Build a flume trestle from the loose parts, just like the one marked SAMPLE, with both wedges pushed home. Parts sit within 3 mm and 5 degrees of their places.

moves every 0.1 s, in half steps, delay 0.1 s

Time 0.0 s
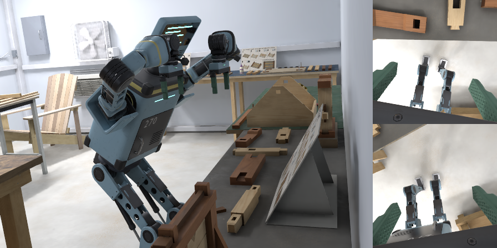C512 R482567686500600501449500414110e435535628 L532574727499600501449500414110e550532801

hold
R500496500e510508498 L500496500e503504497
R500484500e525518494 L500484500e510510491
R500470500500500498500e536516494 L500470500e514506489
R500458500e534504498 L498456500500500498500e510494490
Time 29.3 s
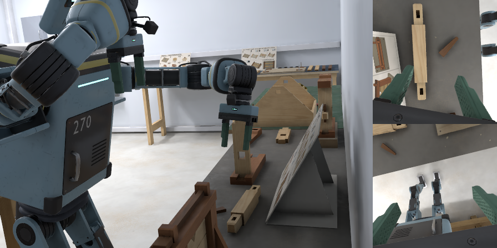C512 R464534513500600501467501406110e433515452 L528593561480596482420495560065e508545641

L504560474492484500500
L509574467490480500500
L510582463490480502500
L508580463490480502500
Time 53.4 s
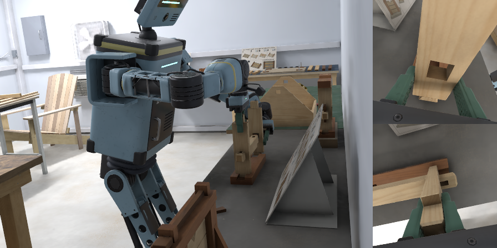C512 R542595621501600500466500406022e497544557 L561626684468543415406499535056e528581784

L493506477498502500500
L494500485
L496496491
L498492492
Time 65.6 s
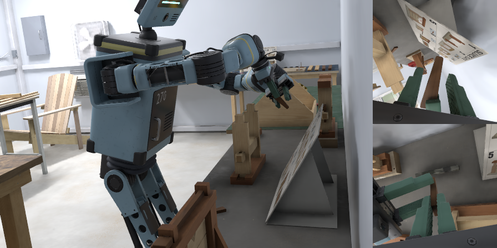C512 R582572655543590509473522406009e515532586 L585580655491541409571439465037e546571767

R494510481 L503486532
R472512478501506504500 L504478552504500499500
R445512484501516512500 L505476567512500499500
R419510488499530523500 L502476580524502497500e492448547
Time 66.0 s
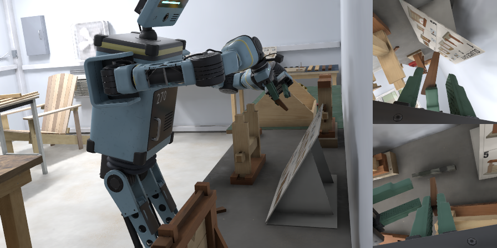C512 R578574651541591508469522407009e513533582 L586576664491543410571439464037e544567774

R400512486500548535500 L493482594538504495500
R388510478503560538500 L490484599544502496500
R380512470503568538500e490500476 L487490593542502496500
R378510460504572534500e480502459 L487492577536502498500
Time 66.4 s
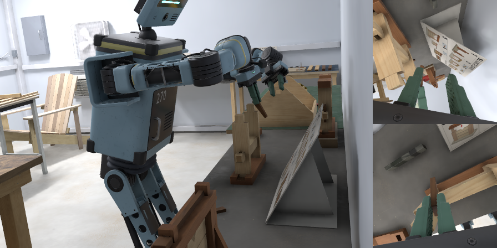C512 R559576649522597499439513422009e512533580 L585572682491563423569448449037e543557782

R379510454506570525500 L488496554529502500500
R388512442508568519500 L493498532518502500500
R401516426511568514500
R426522412516566509500 L500500502502500500500
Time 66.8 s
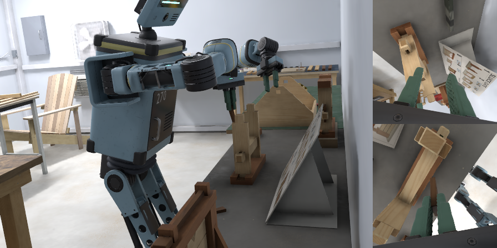C512 R533579638502600498407502464009e505535567 L582571694491578438567459439037e541551786

R461530402523562503500
R501538405529556500500
R541544419534550496500
R560544439535540492500
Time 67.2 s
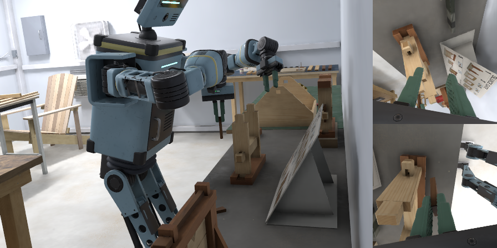C512 R525586616503598518401500515009e477545542 L582571695491579439567459438037e541550786

R557534462531530491500
R539522483521518493500
R517508494
hold
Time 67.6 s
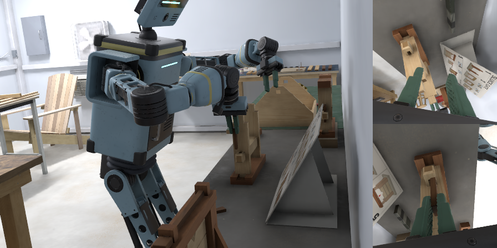C512 R536593609512593535406500534009e470550539 L582571695491579439567459438037e541550786

hold
R500500502500500500500
R504506509e509496502
R512518524
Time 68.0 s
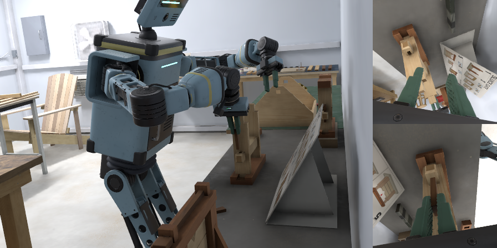C512 R536593609513593535406500534009e470550539 L582571695491579439567459438037e541550786

R515522527
R510520518
R504518507
R501518504
